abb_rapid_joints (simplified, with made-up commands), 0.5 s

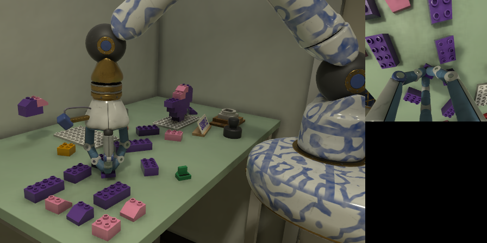R joints -23 38 9 97 -9 45 87, 488 240 27, 1 0 -100, 64 -77 1, 3, tips 0 -8 145, 8 4 146, -10 5 145. Torso joints 434. Base. Camera 113 745 323, 37 -88 -30, -92 -40 5
MoveAbsJ [-22.5,37.7,9.4,97.4,-8.8,45.3,86.5], v10, fine, tool0;
g_MoveTo 2.8;
Set_thumb [0.0,-8.1,145.3];
Set_index [8.0,4.1,146.0];
Set_middle [-10.1,4.6,145.2];
Set_torso [434.0];
Set_base [0.0,0.0,0.0];

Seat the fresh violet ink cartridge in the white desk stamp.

MoveAbsJ [-19.1,30.2,11.7,98.1,-8.1,52.1,86.3], v150, fine, tool0;
g_MoveTo 13.7;
Set_thumb [0.0,9.3,134.6];
Set_index [-16.3,-9.2,127.4];
Set_middle [13.9,-6.6,128.2];
Set_base [-0.1,0.0,0.0];
